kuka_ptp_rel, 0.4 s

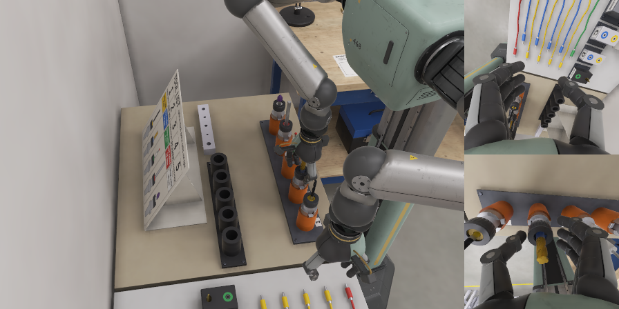R joints 102 -10 -122 120 -57 -3 -52, 283 29 1001, -2 -7 -100, -6 -100 7, 52, tips 0 -35 145, 23 33 147, 0 34 147, -23 33 146. L joints 125 71 -127 122 -81 7 -42, 417 385 1136, -1 0 -100, 100 0 -1, 56, tips 0 38 145, 23 -36 146, 0 -36 147, -23 -36 146. Torso joints 908. Base. Camera 760 699 1951, -24 -62 -74, -94 35 1

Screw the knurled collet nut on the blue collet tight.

R: PTP_REL {A1 -0.72, A2 -0.24, A3 0.11, A4 1.73, A5 -1.10, A6 -4.66, A7 -46.21}
R: GRIP(51.7)
L: PTP_REL {A1 -0.18, A2 0.02, A3 -0.09, A4 -0.02, A5 0.20, A6 -0.19, A7 -0.03}
L: GRIP(55.7)
SET_torso({t1 1.6})
